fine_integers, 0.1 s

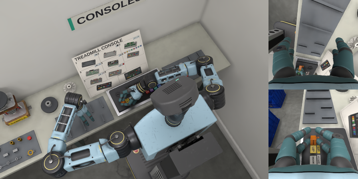R 347 105 68, -1 80 -60, 100 1 0, 9, tips 19 -13 130, 19 13 130, -19 15 131, -19 -15 131. L 367 344 130, 0 0 -100, 96 28 0, 112, tips 19 66 131, 19 -66 131, -19 -66 131, -19 66 131. Base. Camera -118 263 1435, 34 -17 -92, -45 -89 0
34730,10456,6838,-16560,-16726,-8303,899,1859,-1259,13022,1857,1261,12985,-1857,1528,13088,-1857,-1475,13122,36701,34352,13019,-18794,-25153,1,11170,1862,6611,13121,1857,-6564,13128,-1857,-6566,13129,-1857,6591,13096,0,0,0

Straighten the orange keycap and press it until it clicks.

34734,10554,7651,-16829,-16987,-8007,0,1859,-1459,13122,1857,1361,13085,-1857,1428,13088,-1857,-1375,13122,36695,34329,13023,-18790,-25147,-13,11170,1858,6570,13149,1857,-6599,13171,-1857,-6601,13171,-1857,6497,13152,2,-5,-2
